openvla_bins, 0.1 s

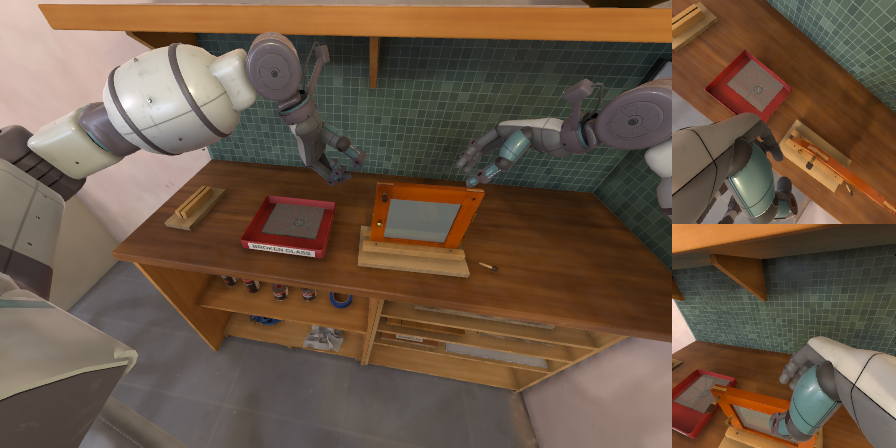R 303 -120 554, -57 55 62, 13 -68 72, 50, tips 21 23 153, 30 93 154, 6 93 154. L 42 -108 541, 80 56 21, 41 -26 -87, 16, tips 24 -33 133, 26 -84 135, 9 -55 92. Base. Head 22 43. Camera 606, 0 -73 -69

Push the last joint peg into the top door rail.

128 128 128 128 128 128 115 128 124 128 128 132 129 128 123 126 128 128 128 128 128 128 34 128 128 128 128 128 128 128 128 128 128 128 128 128 128
